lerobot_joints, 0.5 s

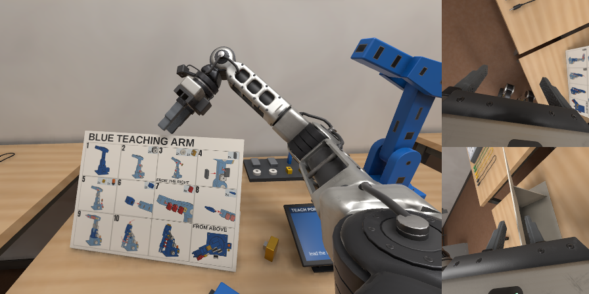R joints 75 64 -40 78 -68 94 -2, 499 -343 285, 32 66 -68, 45 -74 -50, 40. L joints 128 48 -92 110 -74 99 -110, 410 191 311, 31 3 -95, 13 -99 1, 110. Torso joints 239. Base. Head -50 25. Camera 99 -71 445, 58 -69 -42, -77 -64 0
{"right_j1.pos": 75.1, "right_j2.pos": 64.2, "right_j3.pos": -39.6, "right_j4.pos": 77.8, "right_j5.pos": -67.8, "right_j6.pos": 93.8, "right_j7.pos": -2.0, "right_grip.pos": 36, "left_j1.pos": 128.2, "left_j2.pos": 47.9, "left_j3.pos": -92.3, "left_j4.pos": 110.2, "left_j5.pos": -74.0, "left_j6.pos": 98.7, "left_j7.pos": -110.0, "left_grip.pos": 100, "t1.pos": 238.8, "forward.pos": 0.0, "left.pos": 0.0, "turn_left.pos": 0.0, "pan.pos": -50.0, "tilt.pos": 25.0}

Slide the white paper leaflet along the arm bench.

{"right_j1.pos": 72.2, "right_j2.pos": 63.4, "right_j3.pos": -40.4, "right_j4.pos": 80.2, "right_j5.pos": -68.8, "right_j6.pos": 89.6, "right_j7.pos": -1.5, "right_grip.pos": 36, "left_j1.pos": 128.2, "left_j2.pos": 47.9, "left_j3.pos": -92.3, "left_j4.pos": 110.2, "left_j5.pos": -74.0, "left_j6.pos": 98.7, "left_j7.pos": -110.0, "left_grip.pos": 100, "t1.pos": 238.8, "forward.pos": 0.0, "left.pos": 0.0, "turn_left.pos": 0.0, "pan.pos": -50.0, "tilt.pos": 25.0}
